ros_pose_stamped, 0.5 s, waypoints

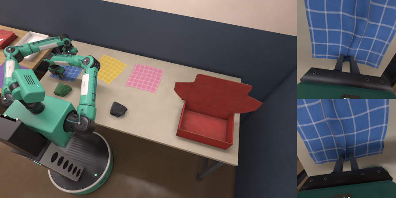R 465 230 833, -1 0 -100, 6 -100 0, 21. L 688 243 833, 0 0 -100, -7 100 0, 20. Base. Camera -249 -738 2019, 52 15 -84, 30 -95 1
right_pose: {position: {x: 0.4646, y: 0.2303, z: 0.8332}, orientation: {x: -1.000, y: -0.029, z: 0.005, w: 0.000}}
right_gripper: {position: 0.0209}
left_pose: {position: {x: 0.6878, y: 0.2431, z: 0.8333}, orientation: {x: 0.035, y: -0.999, z: 0.000, w: 0.002}}
left_gripper: {position: 0.0204}
base: {forward: 0.0000, left: 0.0000, turn_left: 0.000}

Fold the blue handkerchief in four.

right_pose: {position: {x: 0.4642, y: 0.2296, z: 0.8292}, orientation: {x: -1.000, y: -0.030, z: 0.006, w: 0.000}}
right_gripper: {position: 0.0211}
left_pose: {position: {x: 0.6880, y: 0.2433, z: 0.8300}, orientation: {x: 0.035, y: -0.999, z: 0.000, w: 0.004}}
base: {forward: 0.0001, left: 0.0001, turn_left: 0.000}
